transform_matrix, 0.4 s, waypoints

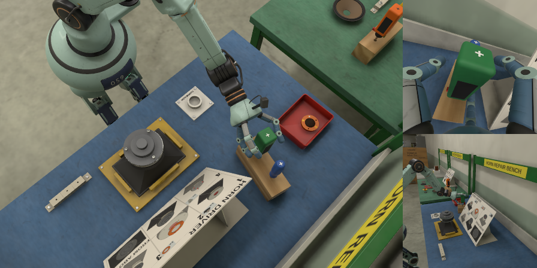R 663 81 1014, 91 -25 -34, -31 -94 -13, 101, tips 0 -58 146, 50 29 146, -49 32 146. Base. Camera 769 -290 1909, -27 29 -92, 71 70 1
matrix: 0.289 -0.309 0.906 0.663 -0.222 -0.942 -0.251 0.081 0.931 -0.128 -0.341 1.014; gripper: 0.101; thumb: 0.000 -0.058 0.146; index: 0.050 0.029 0.146; middle: -0.049 0.032 0.146
base: 0.000 0.000 0.000

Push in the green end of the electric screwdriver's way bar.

matrix: 0.289 -0.310 0.906 0.662 -0.228 -0.941 -0.249 0.083 0.930 -0.134 -0.343 1.013; gripper: 0.098; thumb: 0.000 -0.055 0.146; index: 0.047 0.027 0.146; middle: -0.048 0.027 0.146
